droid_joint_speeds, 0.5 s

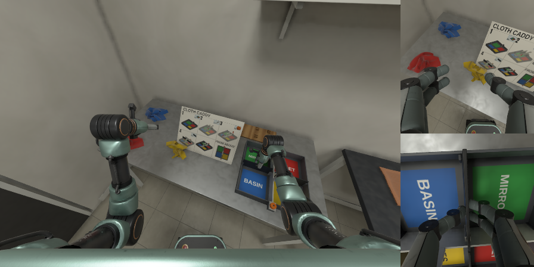R joints 20 14 71 12 -90 17, 532 -354 877, 4 -2 -100, 93 -37 5, 0, tips 0 -9 145, 12 8 146, -12 7 147. L joints 16 0 132 0 -104 90, 545 238 1192, 69 0 -72, 0 -100 0, 59, tips 0 39 146, 12 -38 147, -12 -38 147. Torso joints 861. Base. Head 0 49. Camera 132 -1 1620, 66 0 -75, 0 -100 0

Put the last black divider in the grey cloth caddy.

[0.01, -0.02, -0.10, -0.02, 0.09, -0.01, 1.00, 0.000, 0.000, 0.000, 0.000, 0.000, 0.000, 0.000, 0.000, 0.000, 0.00, 0.00, 0.00, 0.00, 0.00, 0.00, 0.52, 0.000, 0.000, 0.000, 0.000, 0.000, 0.000, 0.000, 0.000, 0.000, 0.000, 0.000, 0.000, 0.000, 0.00, 0.00]
